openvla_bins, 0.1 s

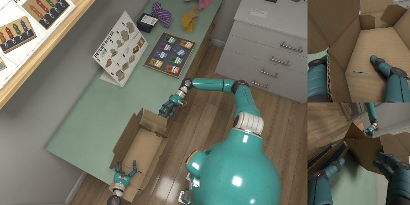R 67 81 1184, -57 82 0, -46 -32 -83, 72, tips 0 -43 146, 12 50 146, -12 42 147. L -148 335 1136, 20 -67 72, 95 32 4, 60, tips 0 36 145, 12 -42 147, -12 -40 147. Base. Camera 2032, -5 -43 -90

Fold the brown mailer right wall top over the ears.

129 130 126 118 140 126 153 128 127 128 128 128 128 128 129 128 128 128 128 128 128 128 126 128 128 128 128 128 128 128 128 128 128 128 128
